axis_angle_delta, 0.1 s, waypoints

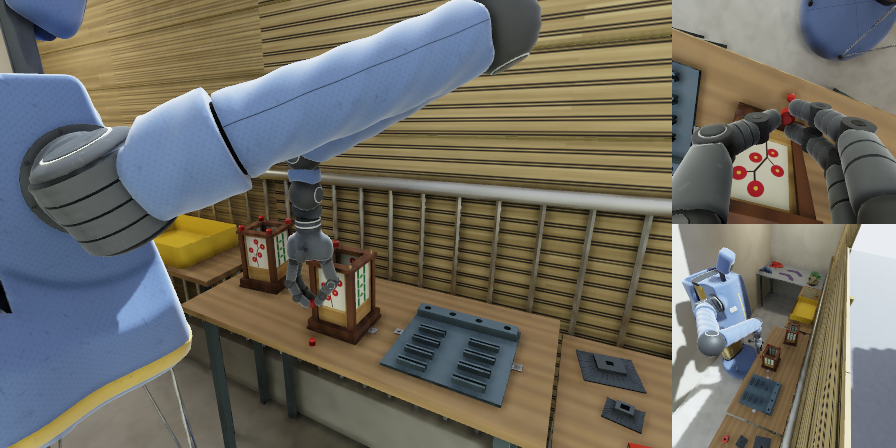R 478 -127 137, 0 0 -100, -49 87 0, 5, tips 0 -15 177, 15 15 178, -15 12 179. Base. Camera -55 -762 595, 67 68 -31, 70 -71 -4

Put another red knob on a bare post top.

position: 2.6 -4.4 7.8; rotation: -0.04 0.01 -1.00 13.4; gripper: 0.0; thumb: 0.0 0.4 -0.1; index: 0.0 -0.3 -0.1; middle: 0.0 -0.5 -0.2
base: 0.0 0.1 0.0
